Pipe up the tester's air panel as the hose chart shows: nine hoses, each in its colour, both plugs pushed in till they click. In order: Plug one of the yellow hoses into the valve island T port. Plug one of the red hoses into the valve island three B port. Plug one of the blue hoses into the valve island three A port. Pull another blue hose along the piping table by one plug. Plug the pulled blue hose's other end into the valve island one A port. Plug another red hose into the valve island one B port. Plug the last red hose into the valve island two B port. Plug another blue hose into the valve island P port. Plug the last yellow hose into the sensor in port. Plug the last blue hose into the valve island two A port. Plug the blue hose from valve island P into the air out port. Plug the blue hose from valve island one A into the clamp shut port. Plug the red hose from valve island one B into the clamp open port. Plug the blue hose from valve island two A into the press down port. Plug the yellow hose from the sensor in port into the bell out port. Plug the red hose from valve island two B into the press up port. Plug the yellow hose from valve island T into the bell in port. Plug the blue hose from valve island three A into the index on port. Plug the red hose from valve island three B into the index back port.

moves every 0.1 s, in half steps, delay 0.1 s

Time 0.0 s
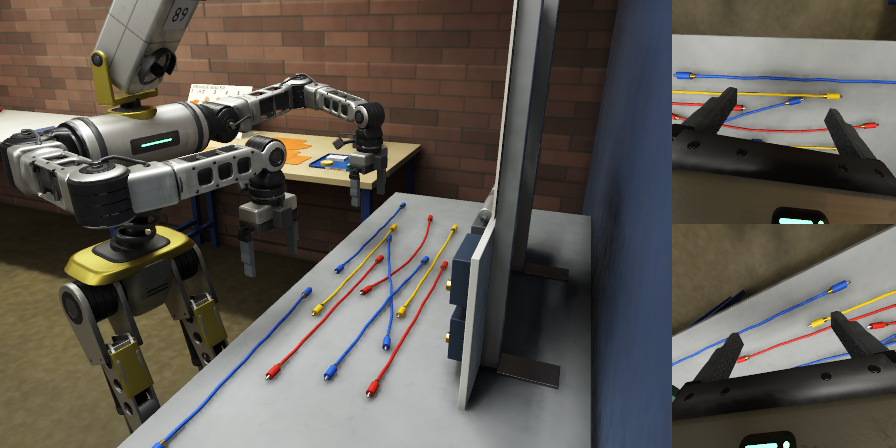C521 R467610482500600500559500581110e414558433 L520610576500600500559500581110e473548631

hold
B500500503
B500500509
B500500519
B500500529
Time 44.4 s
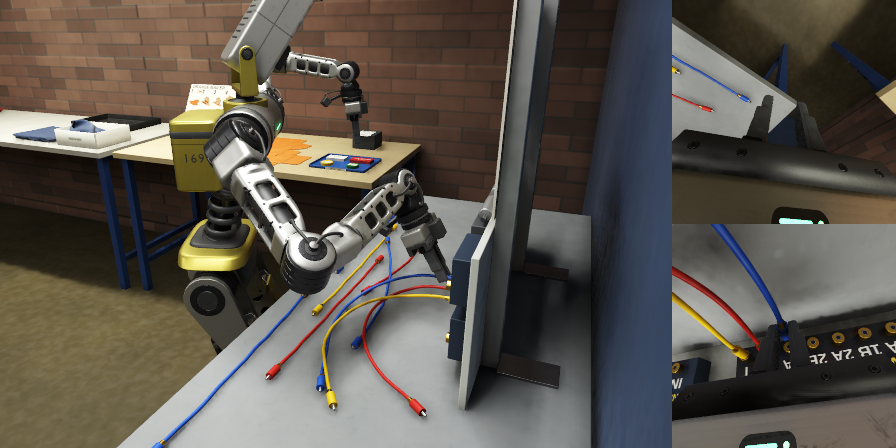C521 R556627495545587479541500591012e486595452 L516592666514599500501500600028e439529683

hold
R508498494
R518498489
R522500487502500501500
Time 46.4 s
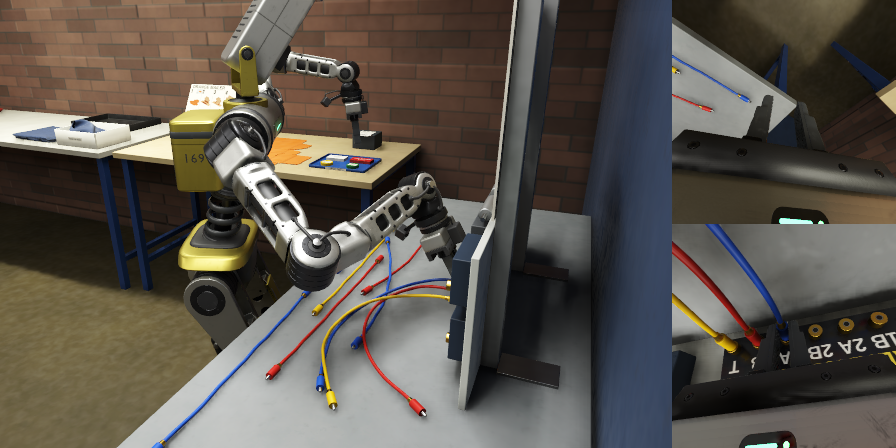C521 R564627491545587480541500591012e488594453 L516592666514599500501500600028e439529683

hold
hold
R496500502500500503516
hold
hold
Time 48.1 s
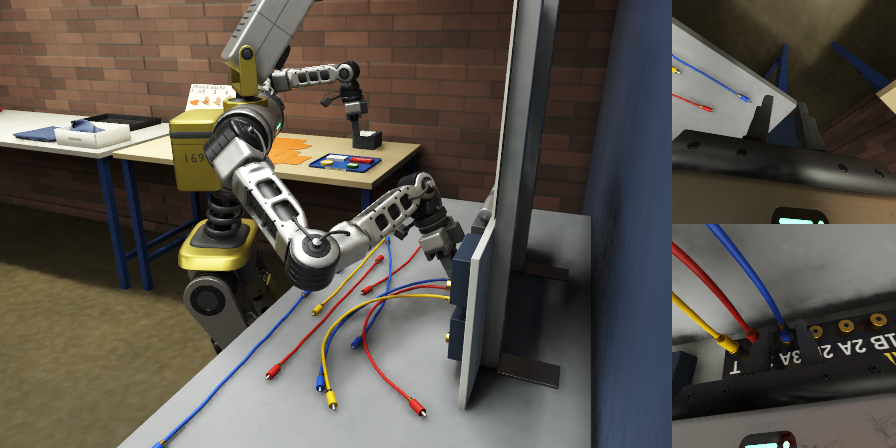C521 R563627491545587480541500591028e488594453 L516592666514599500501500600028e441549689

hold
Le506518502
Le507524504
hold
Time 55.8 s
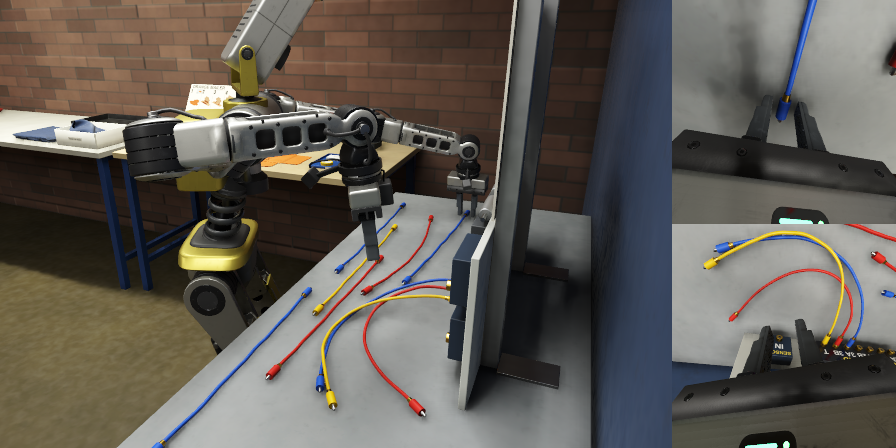C521 R514591451514599500501500600028e437541432 L597639622508599515412500547028e522571624

hold
hold
hold
hold
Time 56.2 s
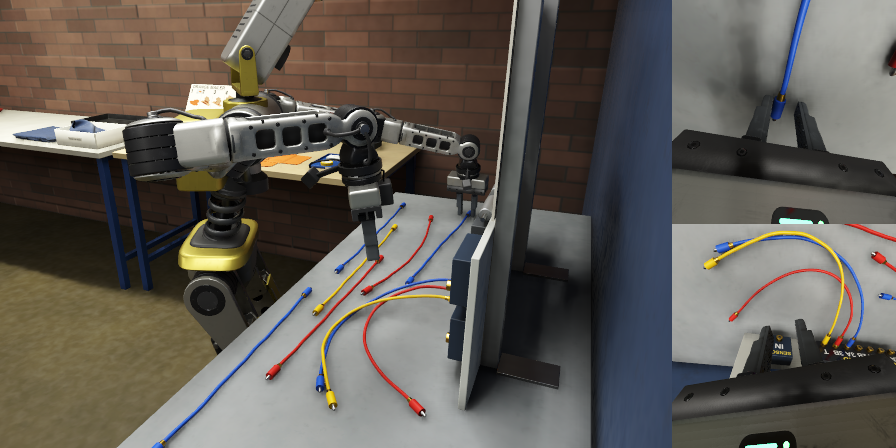C521 R514591451514599500501500600028e437541432 L597639622508599515412500547028e522571624

L500472500
L500438500
L498410499500504500500e500448540
L494402492500508500500e499442538
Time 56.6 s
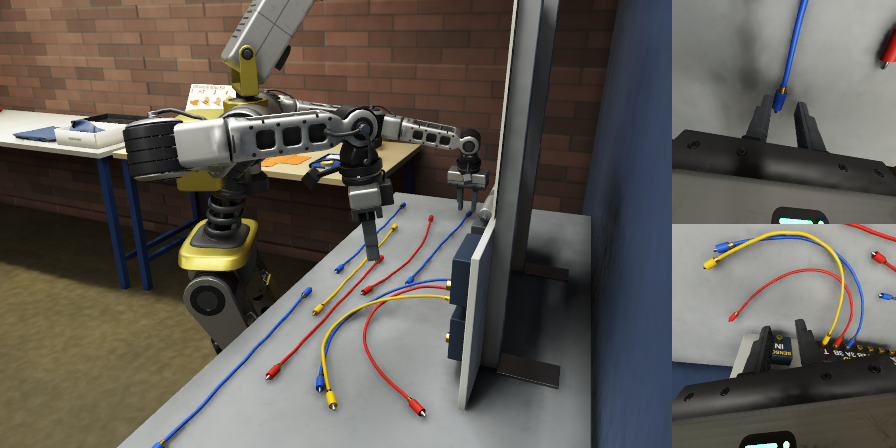C521 R514591451514599500501500600028e437541432 L597633622509598515412500547028e522568627

L487420478500520500500e496450539
L482448463501532498500e493468539
L479474458501538498500
L480488456500538497500
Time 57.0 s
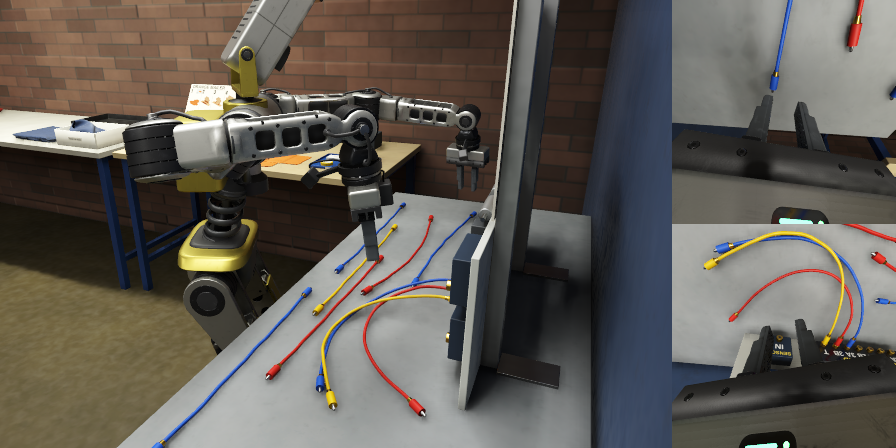C521 R514591451514599500501500600028e437541432 L594616616512598514422501563028e521557637

L480500456500538497500
L480500456501538498500
L478500455501538498500
L480500456498538499500
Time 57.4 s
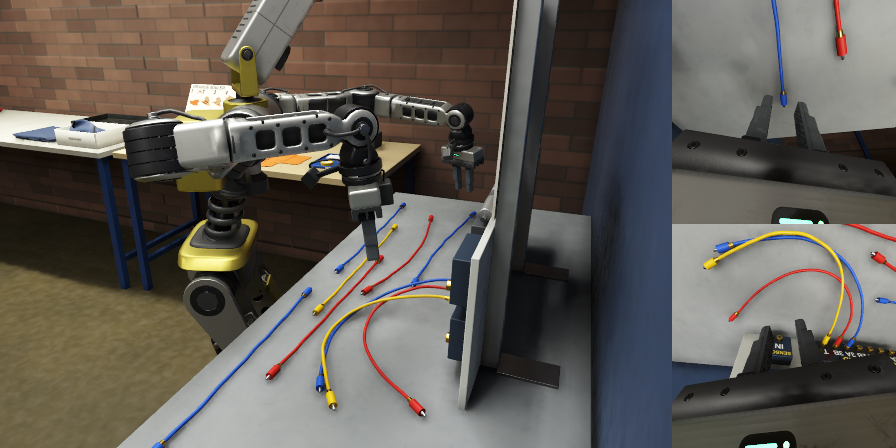C521 R514591451514599500501500600028e437541432 L590615608517598511440502580028e520557640

L479502458498538499500
L477502456501538498500
L478502455501538498500
L478502455501538498500
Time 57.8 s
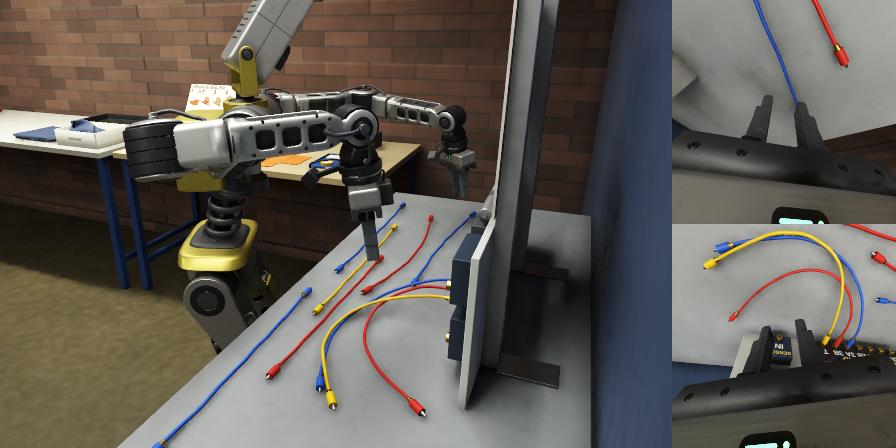C521 R514591451514599500501500600028e437541432 L585615598521598505468502595028e519558642

L478502455500538497500e502498501
L478500455500538497500e498496499
L477500456500538497500e501498498
L477502456501538498500e502500494
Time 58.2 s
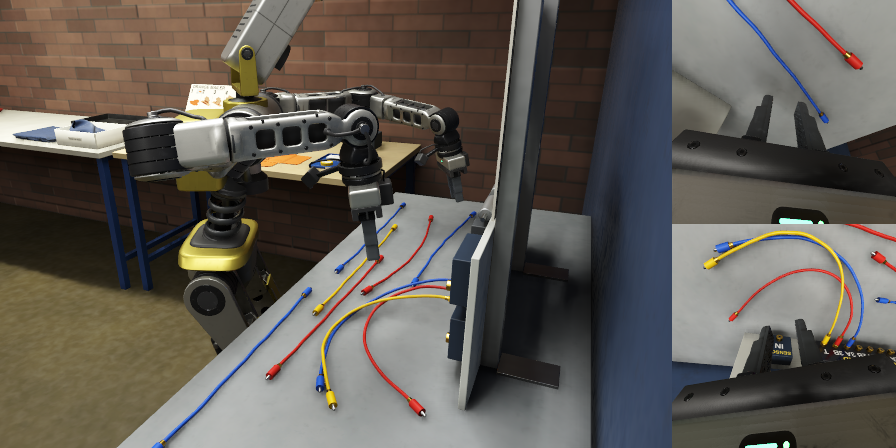C521 R514591451514599500501500600028e437541432 L580616588524597499496502600028e519558642

L478500455501538498500
L477500453500538497500
L475500455498538499500
L477502456498538499500
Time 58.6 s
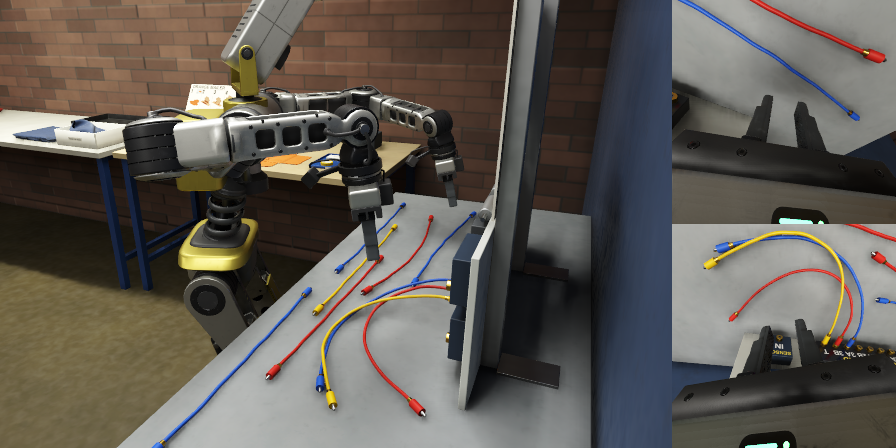C521 R514591451514599500501500600028e437540432 L575616578524597493524501597028e520558641

L478502455497538497500
L477500453497538497500
L477500453497538497500
L477500453497538497500
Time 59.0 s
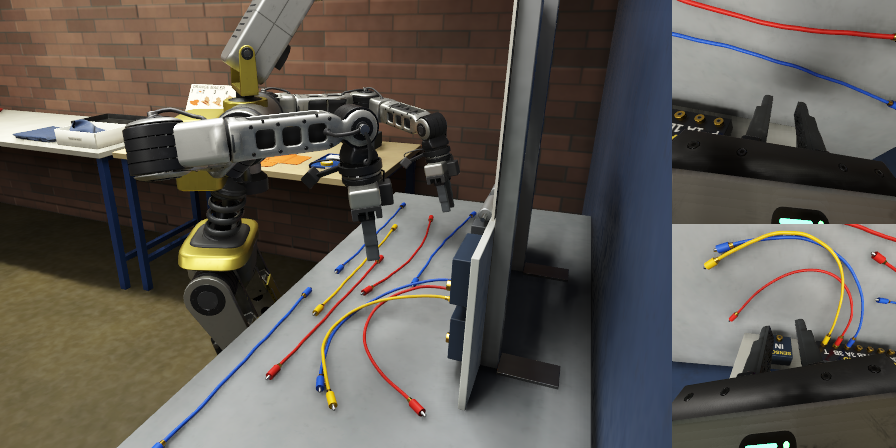C521 R514591451514599500501500600028e437540432 L571616570523596485548502588028e520559639

L475502455494538498500e504504490
L475500455494538498500e502504491
L475500455494538498500e502502491
L475500455493538499500
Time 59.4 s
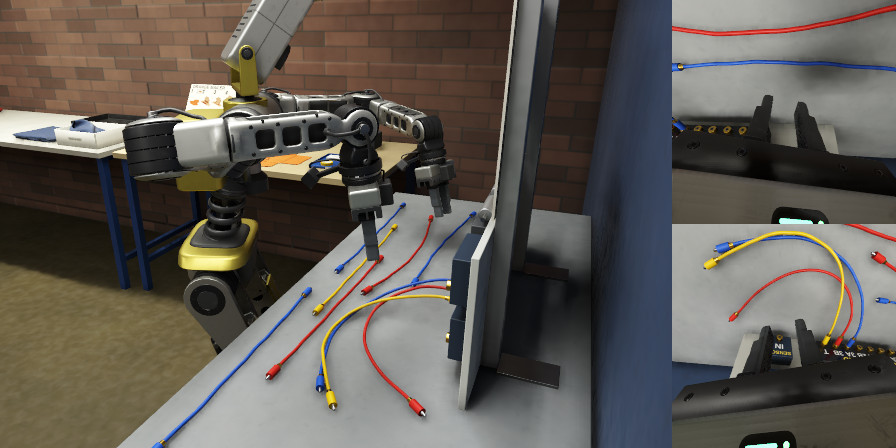C521 R514591451514599500501500600028e437541432 L565616559519595475573503568028e521560636

L475500455494536498500
L475500455493536496500
L474500454491538498500
L475500455493538499500
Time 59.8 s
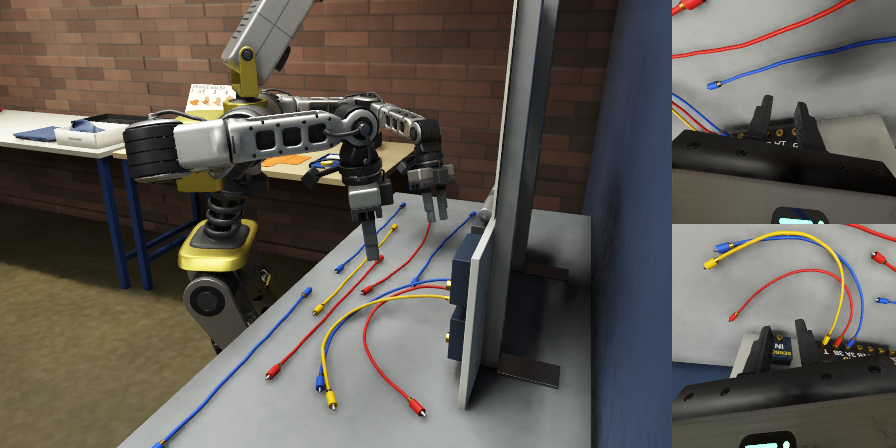C521 R514591451514599500501500600028e437541432 L561616550514593467587504549028e522562633

L475500455494538498500
L474500456493538496500
L473502455491538498500
L474502456493536499500
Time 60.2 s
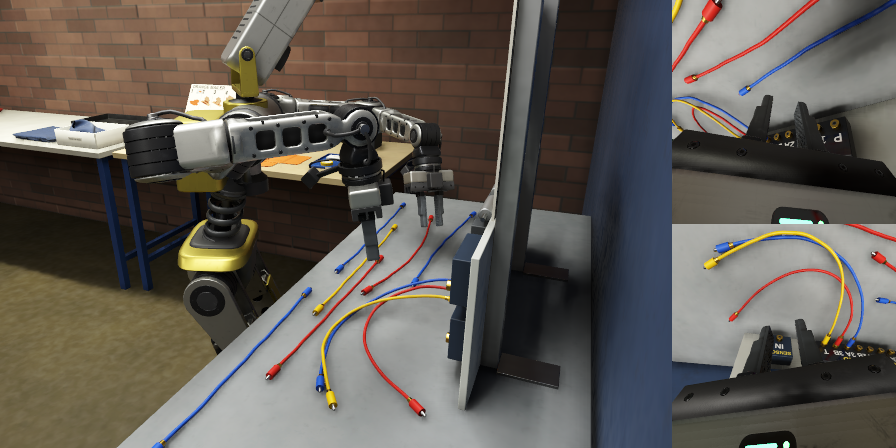C521 R514591451514599500501500600028e437541432 L555616541505591460598505522028e523565629

L474502456494536498500
L474504456494538498500
L471506457494538498500e503508460
L473508455493538496500e500508463
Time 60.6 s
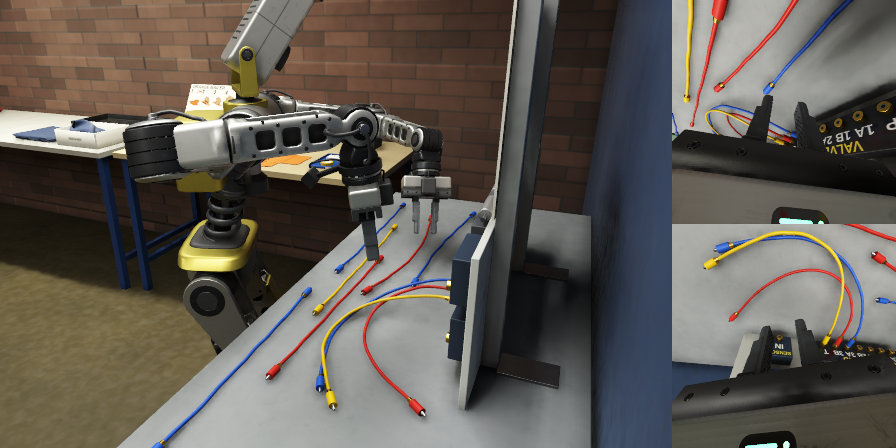C521 R514591451514599500501500600028e437541432 L549617530492589455599504490028e523569620

L471512454491538498500
L473518455493536499500
L476534458494530498500
L477552462497524497500
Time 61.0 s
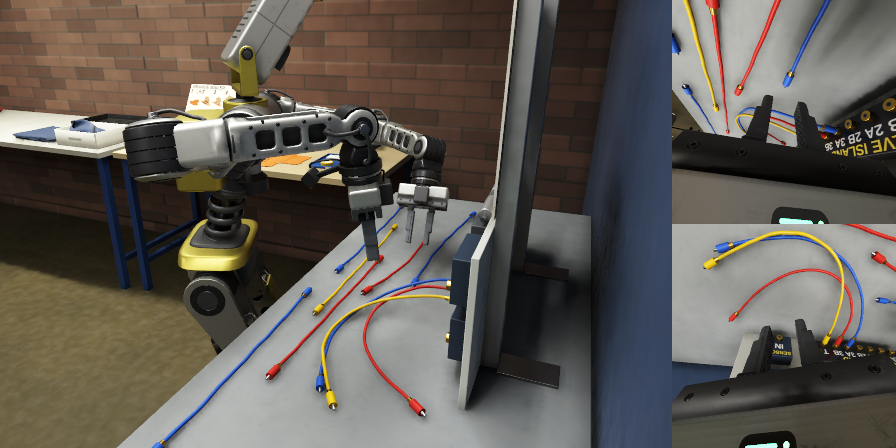C521 R514591451514599500501500600028e437541432 L543619522482587454594501466028e523571613

L484556473498512499500
L492548485
L498528496
L498510499500500500500
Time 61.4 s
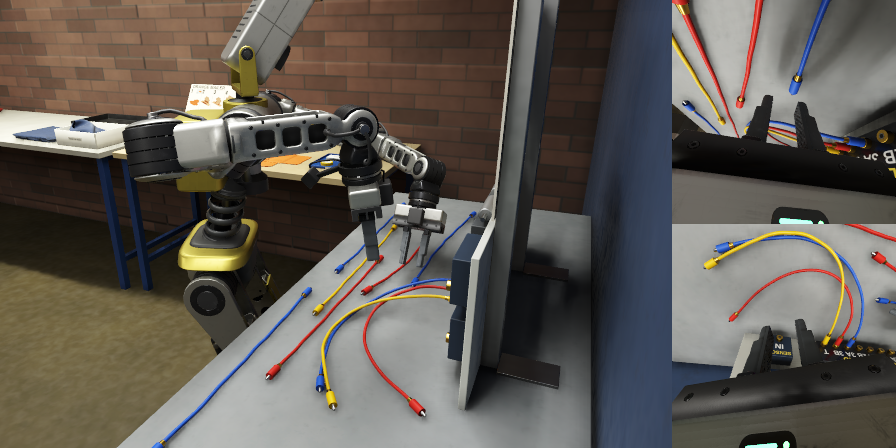C521 R514591451514599500501500600028e437541432 L540631515478587455590500456028e521578605

hold
L500500500
L503502500
L508512497500496500500
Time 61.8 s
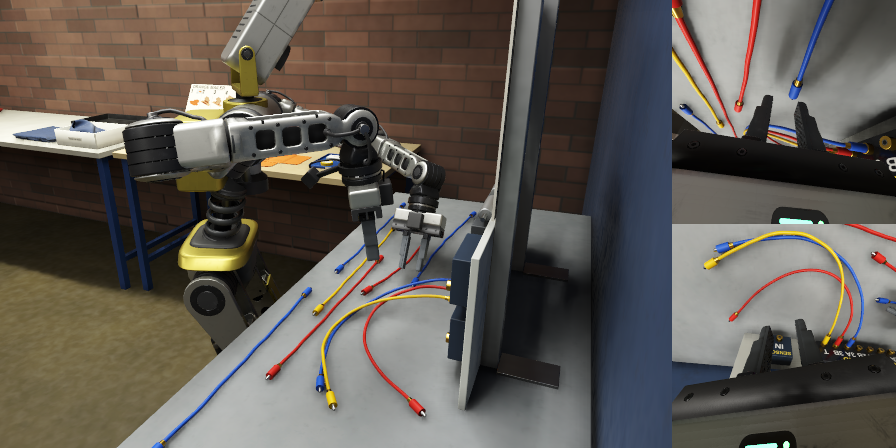C521 R514591451514599500501500600028e437541432 L540631515478587455590500456028e521578605

L512522492500494500500
L512528492500494500500
L510528495
L504524498500498500500
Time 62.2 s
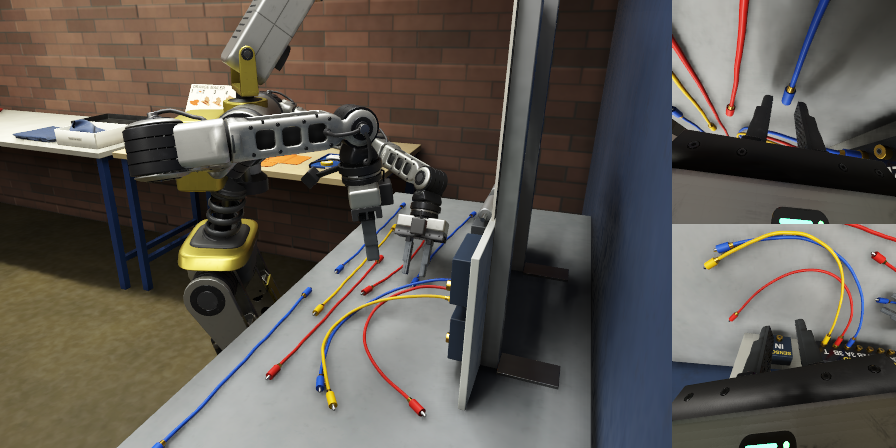C521 R514591451514599500501500600028e437541432 L542635514480587454591500459028e520580603

L501514498
L500508500
hold
hold
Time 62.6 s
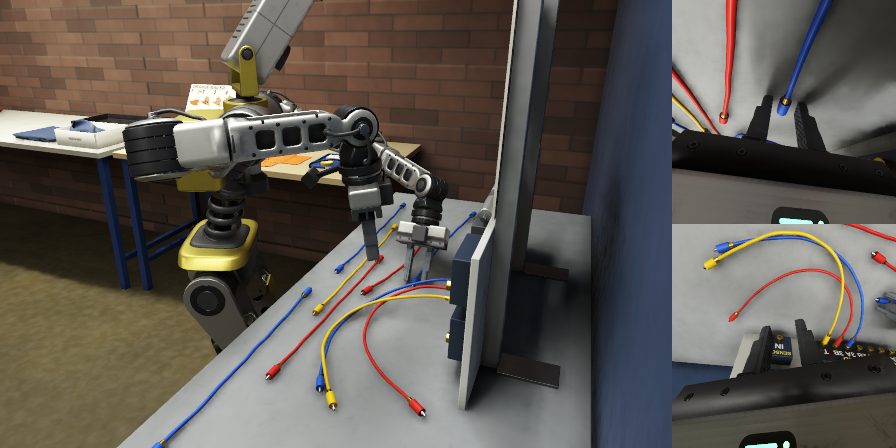C521 R514591451514599500501500600028e437541432 L542639514480587454592500460028e519582602

L500500500
L500500500500500500471
hold
hold
hold
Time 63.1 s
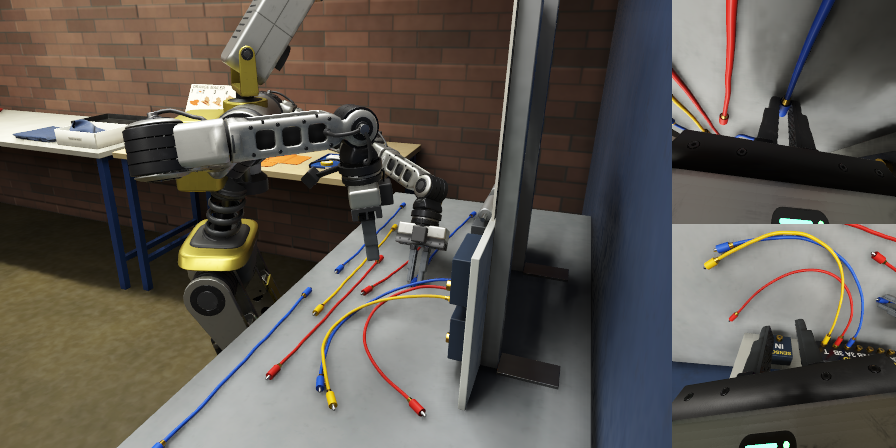C521 R514591451514599500501500600028e437541432 L542639514480587454592500460012e519582602

L500488500500496500500e505486507
L502466501500492500500
L506452502500482500500
L509456505500472500500
